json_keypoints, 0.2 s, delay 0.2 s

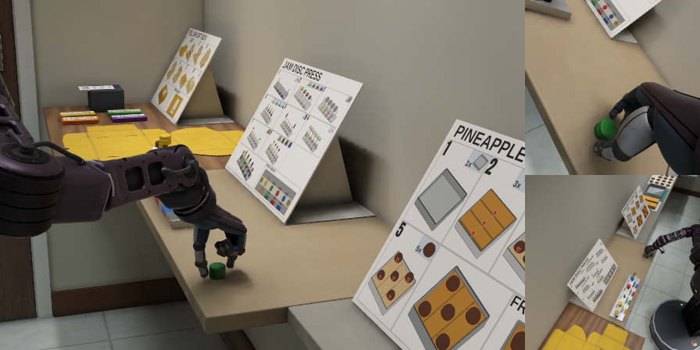R 321 -406 19, 0 0 -100, 100 -9 0, 24, tips 13 14 104, 13 65 105, 5 36 62, -9 34 56, -18 33 50. Base. Camera -423 -1148 463, 72 63 -27, 66 -75 1
{"arm": {"points": [321.0, -405.7, 138.7, 298.9, -403.5, 18.8, 343.0, -407.6, 18.7], "thumb": [12.7, 13.7, 104.3], "index": [13.1, 65.0, 105.3], "middle": [5.0, 36.1, 62.1], "ring": [-8.6, 33.5, 55.7], "little": [-17.7, 33.1, 49.8]}, "base": [0.0, 0.0, 0.000]}

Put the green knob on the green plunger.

{"arm": {"points": [320.6, -406.0, 139.1, 303.7, -404.2, 19.2, 337.5, -407.4, 19.1], "thumb": [12.8, 21.0, 104.3], "index": [13.1, 56.5, 105.4], "middle": [5.0, 36.4, 61.6], "ring": [-8.7, 33.4, 55.7], "little": [-17.4, 33.1, 49.9]}}
